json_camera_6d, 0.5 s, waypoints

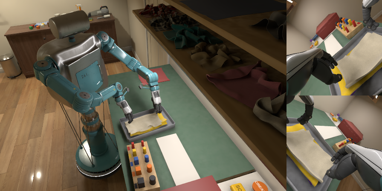R -97 155 1356, 6 79 61, 53 49 -69, 31, tips 15 24 124, 21 70 125, 5 70 125. L 90 99 1409, 6 79 60, -34 -55 76, 31, tips 15 -24 124, 21 -70 125, 4 -70 126. Base. Camera 1033, -6 -80 -60
{"right": {"position": [-0.097, 0.155, 1.356], "rotation": [0.848, -0.365, 0.385, 0.527, 0.491, -0.693], "gripper": 0.031, "thumb": [0.015, 0.024, 0.124], "index": [0.021, 0.070, 0.125], "middle": [0.005, 0.070, 0.125]}, "left": {"position": [0.090, 0.099, 1.409], "rotation": [-0.940, 0.245, -0.237, -0.336, -0.555, 0.761], "gripper": 0.031, "thumb": [0.015, -0.024, 0.124], "index": [0.021, -0.070, 0.125], "middle": [0.004, -0.070, 0.126]}, "base": [0.000, 0.000, 0.000]}

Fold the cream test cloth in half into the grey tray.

{"right": {"position": [-0.096, 0.153, 1.352], "rotation": [0.847, -0.365, 0.386, 0.527, 0.491, -0.693], "gripper": 0.028, "thumb": [0.015, 0.027, 0.124], "index": [0.021, 0.067, 0.125], "middle": [0.005, 0.067, 0.125]}, "left": {"position": [0.092, 0.097, 1.405], "rotation": [-0.940, 0.246, -0.237, -0.337, -0.555, 0.760], "gripper": 0.028, "thumb": [0.015, -0.026, 0.124], "index": [0.022, -0.068, 0.125], "middle": [0.004, -0.067, 0.125]}, "base": [0.000, 0.000, 0.000]}
